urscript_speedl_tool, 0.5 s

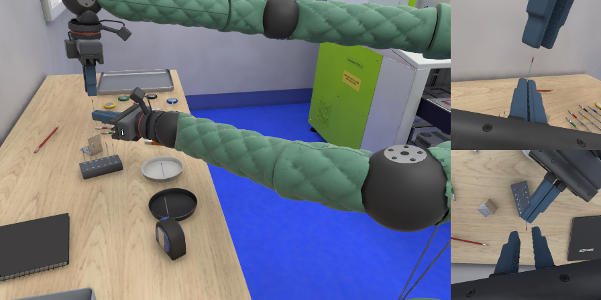R -316 304 798, -7 100 -4, 49 0 -87, 19. L -307 371 792, -94 0 33, 33 0 94, 0. Camera 541, 1 51 86, 100 -2 0

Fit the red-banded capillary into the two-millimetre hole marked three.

speedl(in_tool([0.001, 0.002, 0.014, 0.00, 0.00, 0.00]), a=5) # right
rq_move(212) # right
speedl(in_tool([0.001, 0.000, 0.000, 0.00, 0.00, 0.00]), a=5) # left
rq_move(250) # left
